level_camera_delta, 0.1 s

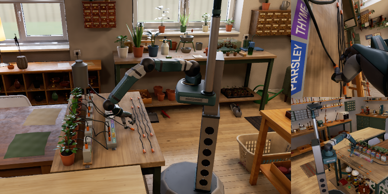R -92 889 1570, 40 88 -25, 59 -4 81, 18, tips 17 24 106, 17 70 108, 6 43 75. Base. Camera 909, 0 39 92, 100 -1 0

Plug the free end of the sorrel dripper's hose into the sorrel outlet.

R500508500501501500495t500505500i500495500m500500500 B500500500
